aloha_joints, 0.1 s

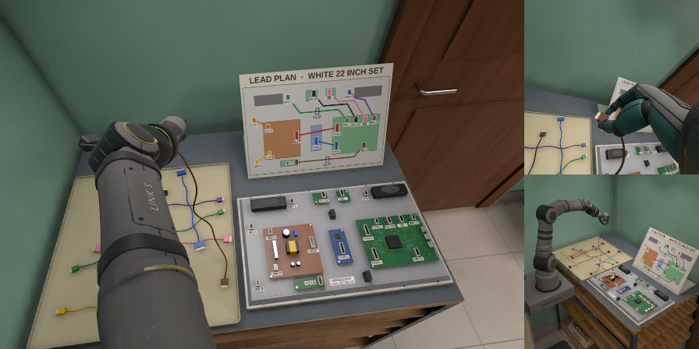R joints -33 8 -14 97 -38 38 78, 561 116 1158, 28 17 -94, 84 -52 16, 6, tips 14 26 104, 14 52 106, 6 37 52. Torso joints 586. Base. Camera 157 -7 1601, 58 -7 -81, -12 -99 0
[-0.575, 0.132, -0.250, 1.702, -0.661, 0.666, 1.363, 0.07, 0.014, 0.026, 0.104, 0.014, 0.052, 0.106, 0.006, 0.037, 0.052, 0.586, 0.000, 0.000, 0.000]

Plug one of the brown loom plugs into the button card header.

[-0.558, 0.017, -0.208, 1.687, -0.503, 0.773, 1.011, 0.00, 0.016, 0.039, 0.100, 0.015, 0.039, 0.101, 0.006, 0.038, 0.053, 0.586, 0.000, 0.000, 0.000]
